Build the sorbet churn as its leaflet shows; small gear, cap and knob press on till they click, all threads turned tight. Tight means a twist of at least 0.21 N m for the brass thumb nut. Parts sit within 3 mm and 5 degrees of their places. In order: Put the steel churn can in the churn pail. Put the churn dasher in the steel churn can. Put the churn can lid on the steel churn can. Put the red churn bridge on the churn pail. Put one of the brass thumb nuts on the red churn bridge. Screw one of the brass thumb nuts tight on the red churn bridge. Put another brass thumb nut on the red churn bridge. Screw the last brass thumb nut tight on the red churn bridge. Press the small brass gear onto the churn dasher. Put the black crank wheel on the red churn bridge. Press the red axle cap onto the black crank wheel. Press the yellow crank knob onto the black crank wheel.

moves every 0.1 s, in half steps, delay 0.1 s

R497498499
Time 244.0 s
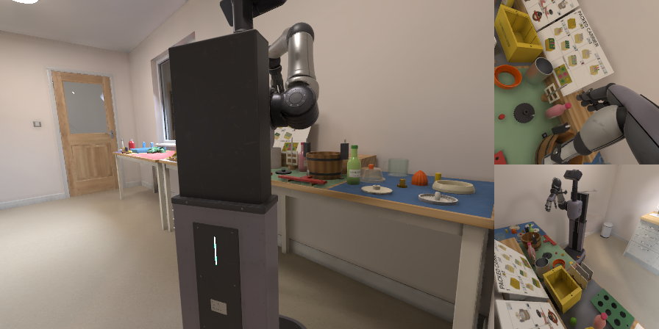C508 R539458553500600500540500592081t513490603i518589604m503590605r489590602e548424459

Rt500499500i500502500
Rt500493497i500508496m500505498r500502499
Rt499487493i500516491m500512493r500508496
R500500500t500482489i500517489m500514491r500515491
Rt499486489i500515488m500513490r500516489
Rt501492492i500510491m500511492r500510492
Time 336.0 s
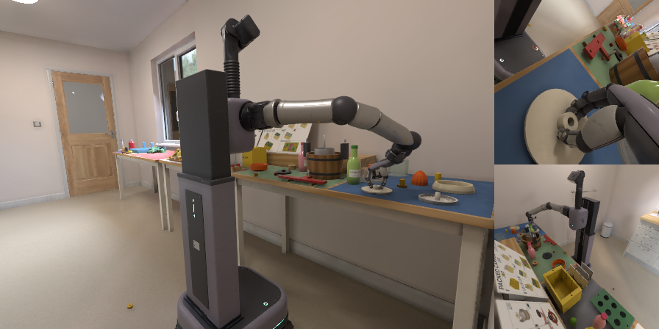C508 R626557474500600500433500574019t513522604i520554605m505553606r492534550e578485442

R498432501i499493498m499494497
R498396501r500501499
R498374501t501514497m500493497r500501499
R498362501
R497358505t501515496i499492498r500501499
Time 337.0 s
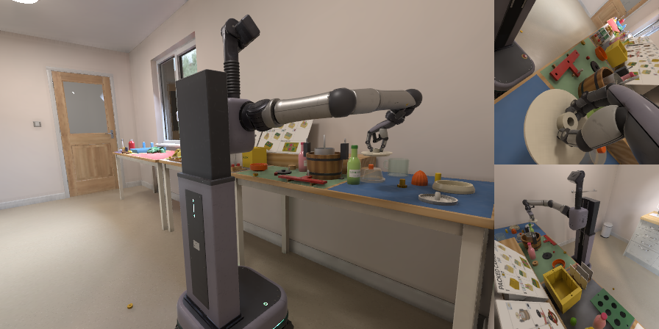C508 R624516478500600500436500577018t513522605i521554606m506552605r491536547e573479436

R460416626500538500500
R452436643500544500500
R451448651501548502500e511486515
R448458656501550502500
R447462659503550501500
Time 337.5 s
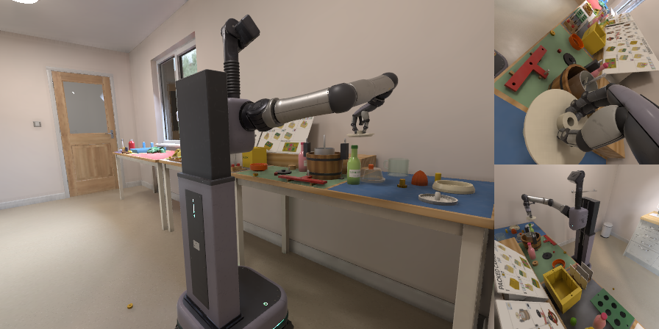C508 R617501502500600499459501591018t513522605i521554606m506552605r491536547e574475438

R447464659502550499500
R447464659502550499500
R447464659502550499500t502515495
R447466659502548499500
R450474654502546499500
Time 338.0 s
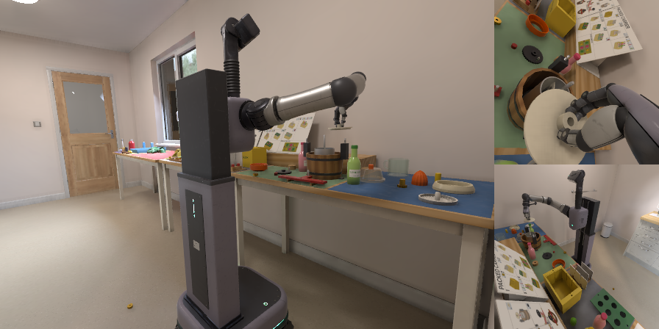C508 R607495532500600499490501599018t513522604i521554606m506552605r491536547e579467448

R452490643502544499500
R466520605502532499500e513472561
R478546563
R490548528
R497532509502504499500
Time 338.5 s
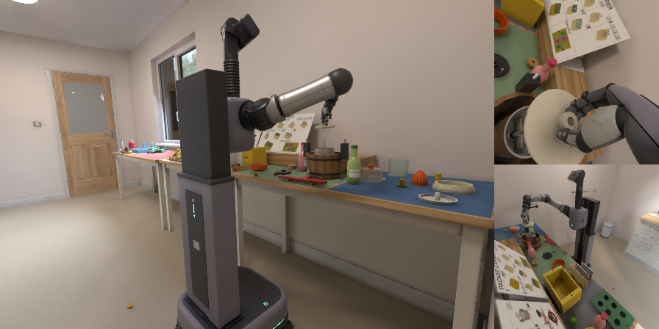C508 R601495553500600499512501599018t513522604i521554606m506552605r491536547e581461459

hold
hold
hold
hold
hold
hold
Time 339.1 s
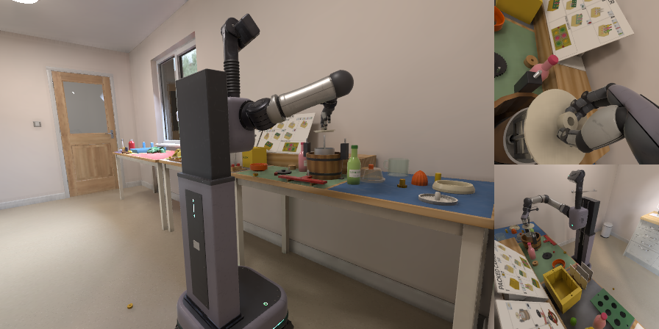C508 R601499554500600500514500599018t513522604i521554606m506552605r491536547e581462459

R497512499503500503500
R497524499506500505500
R499534496
R499538498
R498544501
R497554503
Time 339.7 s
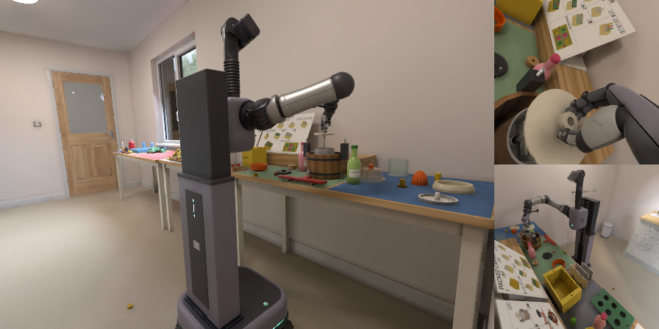C508 R601503553498600502514498599018t513522604i521554606m506552605r491536547e581464458

R499558503
R498558501
R498554501
R498548501
R498544501
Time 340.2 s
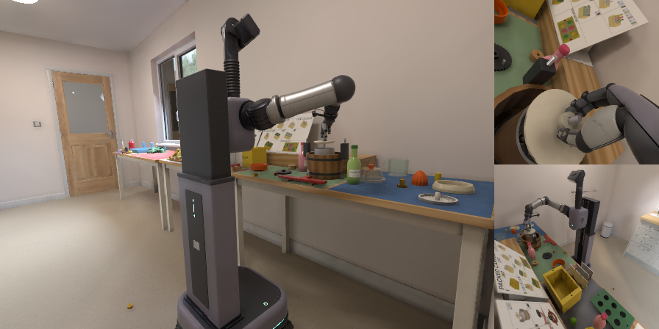C508 R601514554498600502514498599018t513522604i521554606m506552605r491536547e582467458

R498542501
R498530501
hold
hold
hold
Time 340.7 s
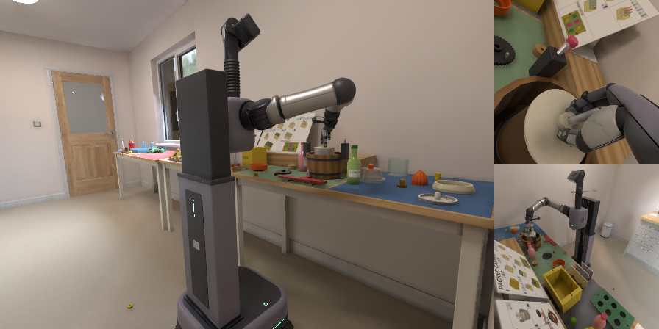C508 R601521554498600502514498599018t513522604i521554606m506552605r491536547e583469458

hold
R498500501t501507499i499496499m500496499
Rt500499500i500499500m500499500
Rt500499500i500502500m500502500
Rt500498500i500503500m500503500
Rt500497500i500504500m500504500
Rt500493500i500509500m500510500r500499502
Rt500492500i500507500r500499504
Rt499493500m500508500r500499504
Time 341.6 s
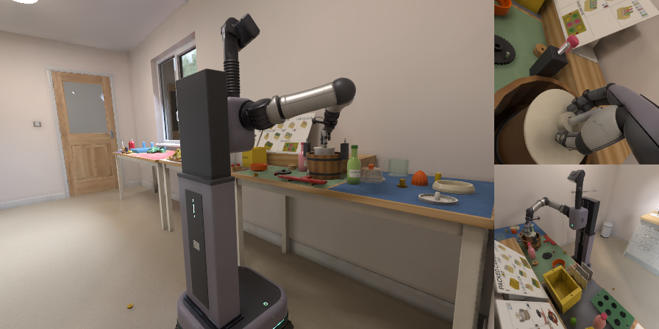C508 R601521554498600502514498599032t513517604i521561606m506560606r492536548e583469458

Rt499495500i499501500m500502500r500499505
Rr500499504
R498484501m500499500r500499504e500502500
R498454501e498498494
R497420499500498500500t500503500i500498499m500498499
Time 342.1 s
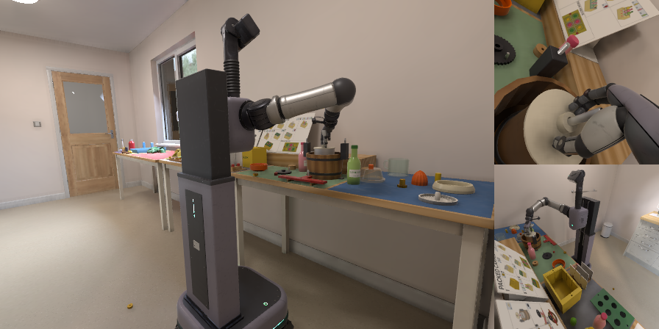C508 R601520554498600502514498599041t512511604i520564606m506564605r492534555e583469458

R495392497500496500500t501510499i500495499m500496499r500500499
R479396486500484500500t501509499i500497499r500500499
R454428468502466499500t500503500i500501500m500501500
R432480450502446499500t499493501i500508501m500507501r500500501
R418534440501434497500t499490501i500509501m500509501
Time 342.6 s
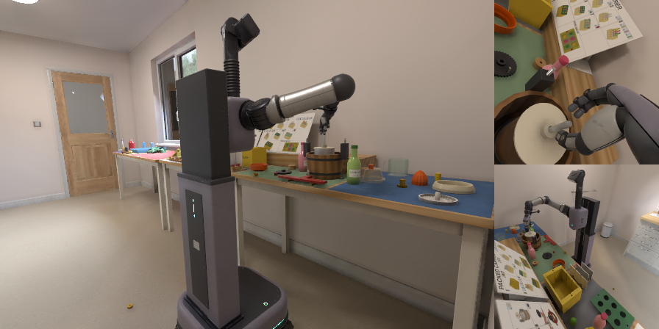C508 R597505551498600502504498600031t513518604i520561605m506562605r492534554e581466456

R413574435501430497500i500507500m500507500
R410598434502428499500
R408608434502428499500
R410610432502426499500
R413610437502430499500
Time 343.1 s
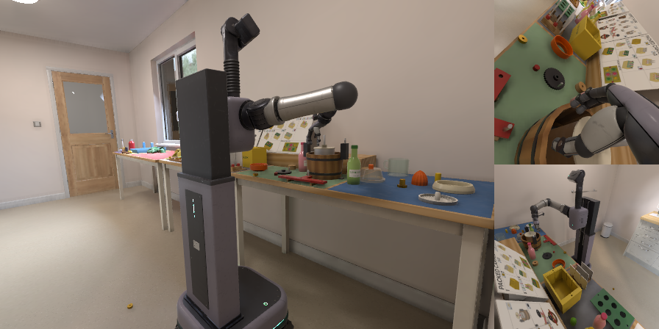C508 R580521537498600503455497589048t512509605i520570605m506570605r492534555e578475445

R421612443500438500500
R440608456500452500500
R462600472500470500500
R479576486
R490548495
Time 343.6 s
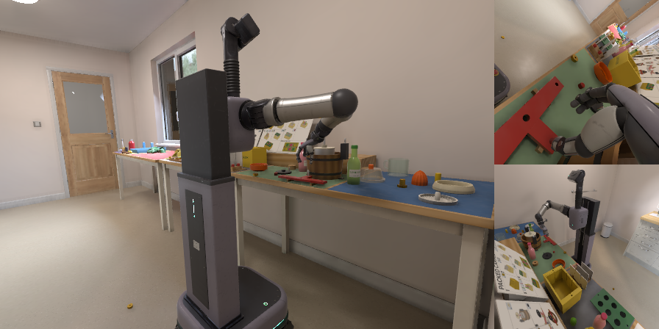C508 R569541529498600503431496572049t512509605i520570605m506570605r492534555e578481443

R496522499500498500500
hold
hold
hold
R501518502
R501538502e507514508
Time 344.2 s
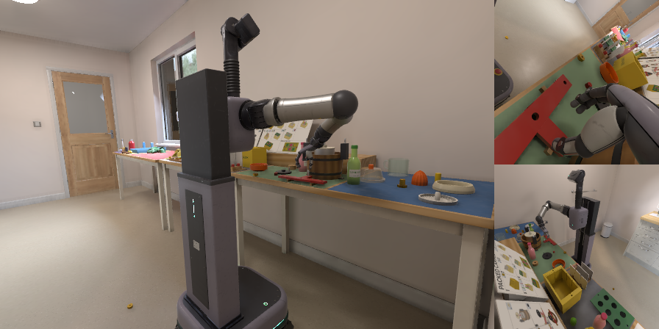C508 R569544529497600503430496571049t512509605i520570605m506570605r492534555e578481443

R501554502
R501558502
R500556500
R498552501
R498538501
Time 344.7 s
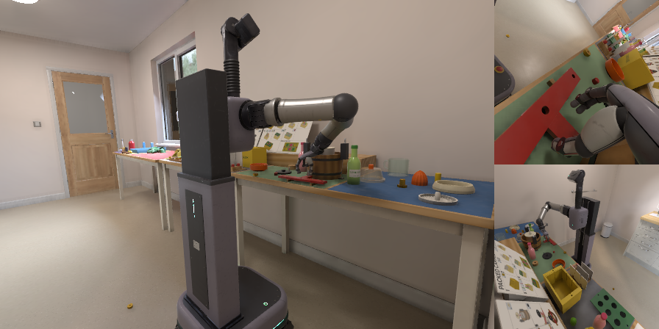C508 R569554529497600503430496571049t512509605i520570605m506570605r492534555e580484446

R498522501
hold
Rt500505500i500496500m500496500
Rt500506500i500495500m500495500
Ri500495500
